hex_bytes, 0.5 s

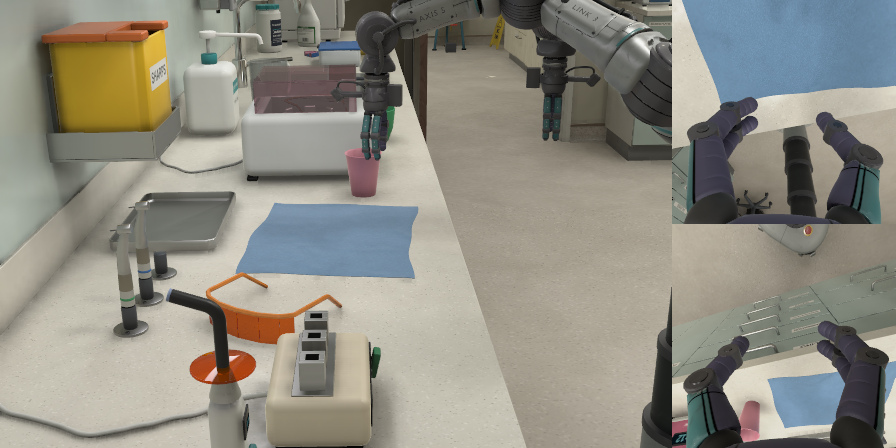R 337 312 1317, 0 100 0, -23 0 -97, 48, tips 0 -31 97, 8 29 97, -8 29 97. L 55 317 1238, 0 100 0, 33 0 94, 41, tips 0 29 96, 8 -23 97, -8 -23 97. Camera 474, -1 33 94, 100 2 0

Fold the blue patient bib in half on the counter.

7F78828FA7FE8055907708007EB7FF80085C80880085C80899A95EAE180D7E45B8A978007B87F08008347F18008347F1
